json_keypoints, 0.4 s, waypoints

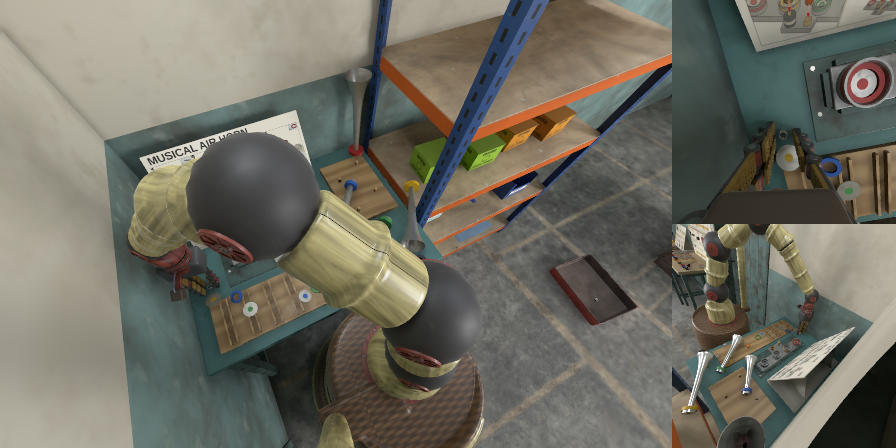R 405 401 22, 0 0 -100, -11 -99 0, 28. Camera 37 170 778, 47 -20 -86, -39 -92 0
{"arm": {"points": [404.8, 400.3, 142.2, 407.4, 424.4, 22.3, 402.2, 377.1, 22.2]}}

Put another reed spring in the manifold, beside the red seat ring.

{"arm": {"points": [405.2, 400.1, 142.5, 406.8, 415.6, 22.6, 403.5, 385.5, 22.5]}}
